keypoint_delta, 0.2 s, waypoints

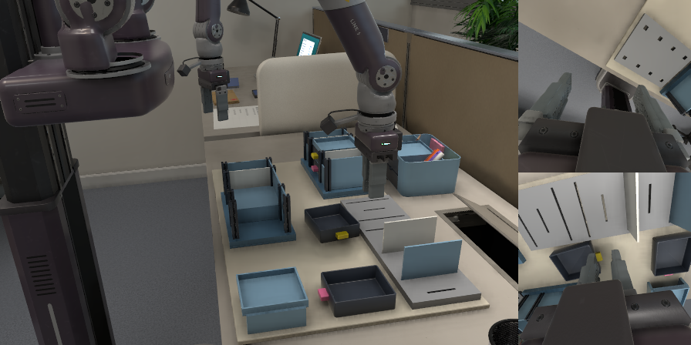R 199 396 842, 0 100 0, 14 0 -99, 22. L -144 357 1315, -1 100 -1, 48 -1 -88, 94. Base. Camera 534, -2 39 92, 100 5 0

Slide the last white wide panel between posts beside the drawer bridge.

R554510455502500500502500500 L500500500500500500501500500 B499501500
